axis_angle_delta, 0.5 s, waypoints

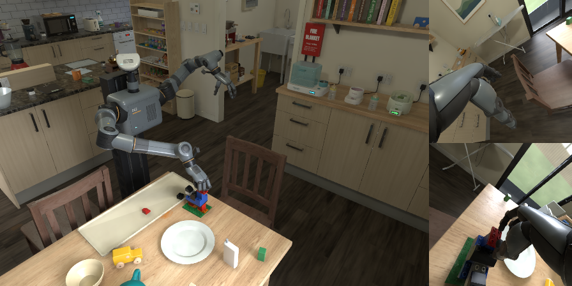R 688 -124 154, 0 0 -100, 99 -10 0, 10, tips 17 27 108, 25 64 109, 6 44 75, -13 40 67. L 433 378 432, 1 0 -100, -97 -26 -1, 96, tips 17 13 122, 29 -106 123, 6 -107 125, -18 -107 121. Base. Camera 1450 -943 1106, -54 66 -52, 77 64 0

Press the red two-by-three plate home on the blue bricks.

right position: -0.3 0.1 -0.1; rotation: -0.10 0.08 -0.99 0.2; gripper: 0.6; thumb: 0.0 0.2 0.0; index: 0.0 -0.3 0.0; middle: 0.0 0.0 0.1; ring: 0.0 0.0 -0.1
left position: 0.0 0.0 0.0
base: 0.0 0.0 0.0
